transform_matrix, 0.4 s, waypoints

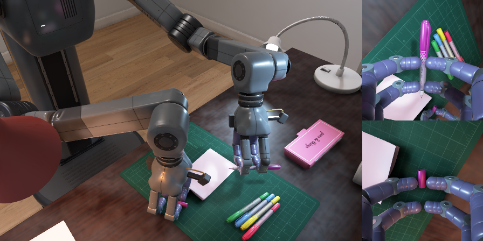R 718 -78 0, 0 0 -100, 44 -90 0, 12, tips 22 -16 156, 22 15 156, -22 12 155, -22 -12 155. L 812 112 50, 34 -27 -90, 67 -60 44, 6, tips 22 13 156, 22 -12 155, -22 -12 155, -22 12 155. Camera 1060 -365 693, -54 51 -67, 69 72 -1
right matrix: 0.897 0.441 -0.003 0.718 0.441 -0.897 0.002 -0.078 -0.002 -0.003 -1.000 0.000; gripper: 0.012; thumb: 0.022 -0.016 0.156; index: 0.022 0.015 0.156; middle: -0.022 0.012 0.155; ring: -0.022 -0.012 0.155
left matrix: 0.656 0.673 0.343 0.812 0.755 -0.596 -0.274 0.112 0.020 0.438 -0.899 0.050; gripper: 0.006; thumb: 0.022 0.013 0.156; index: 0.022 -0.012 0.155; middle: -0.022 -0.012 0.155; ring: -0.022 0.012 0.155

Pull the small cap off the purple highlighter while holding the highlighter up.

right matrix: 0.897 0.441 -0.003 0.718 0.441 -0.897 0.002 -0.077 -0.001 -0.003 -1.000 0.000; gripper: 0.024; thumb: 0.022 -0.022 0.156; index: 0.022 0.022 0.156; middle: -0.022 0.022 0.155; ring: -0.022 -0.021 0.156
left gripper: 0.000; thumb: 0.022 0.012 0.156; index: 0.022 -0.008 0.152; middle: -0.022 -0.008 0.152; ring: -0.022 0.007 0.153
